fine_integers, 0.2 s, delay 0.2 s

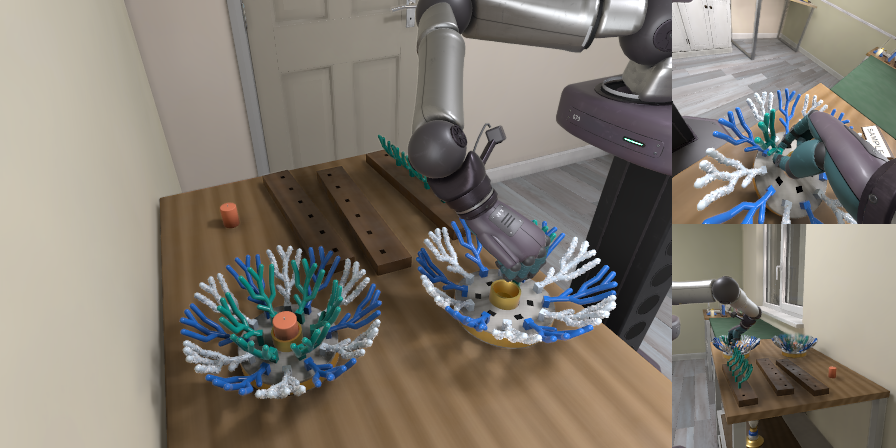R 401 149 63, -26 -11 -96, -40 91 0, 0, tips 16 37 124, 16 58 125, 6 45 63, -10 43 56, -22 42 51. Base. Camera 810 531 508, -25 -78 -57, -94 34 -6
40108,14891,6289,5909,-27925,815,0,1599,3672,12431,1648,5751,12545,639,4514,6313,-1019,4325,5596,-2182,4152,5062,0,0,0

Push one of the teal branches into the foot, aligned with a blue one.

40218,14906,5356,5918,-27927,824,0,1906,6127,11379,2038,3400,11493,637,4513,6299,-1056,4278,5581,-2140,4153,5053,-17,1,0
